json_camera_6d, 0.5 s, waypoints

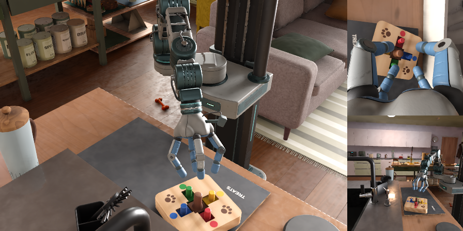R 67 151 1076, 11 99 6, -99 12 -9, 67, tips 0 -45 158, 44 0 157, 0 42 158, -33 0 155. Camera 1712, 0 -81 -59
{"arm": {"position": [0.067, 0.151, 1.076], "rotation": [0.095, 0.051, -0.994, -0.989, 0.116, -0.088], "gripper": 0.067, "thumb": [0.000, -0.045, 0.158], "index": [0.044, 0.000, 0.157], "middle": [0.000, 0.042, 0.158], "ring": [-0.033, 0.000, 0.155]}}

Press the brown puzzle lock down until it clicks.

{"arm": {"position": [0.064, 0.086, 1.074], "rotation": [0.095, 0.053, -0.994, -0.989, 0.117, -0.089], "gripper": 0.075, "thumb": [0.000, -0.047, 0.157], "index": [0.047, 0.000, 0.157], "middle": [0.000, 0.047, 0.157], "ring": [-0.048, 0.000, 0.158]}}
